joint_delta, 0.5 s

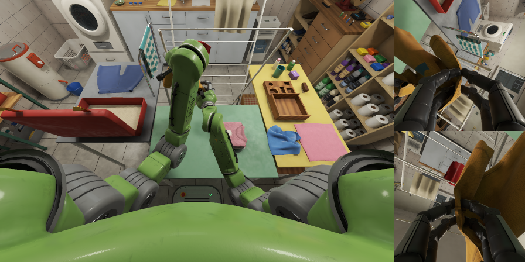R joints -26 -6 13 118 141 57 69, 603 -27 1119, 97 13 -20, -21 88 -42, 0, tips 19 -8 145, 18 7 144, -18 8 144, -18 -8 144. L joints -30 14 42 99 87 136 -14, 589 91 1254, 78 29 -56, 39 47 79, 0, tips 19 9 145, 18 -6 143, -18 -7 144, -18 7 144. Torso joints 773. Base. Head 0 62. Camera 97 0 1600, 47 0 -88, 0 -100 0

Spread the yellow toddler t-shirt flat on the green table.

R485501554513458632320500t500521489i500471482m500471482r500529482 L561446513573617489419500t500480489i500528482m500528482r500471481 B500500500
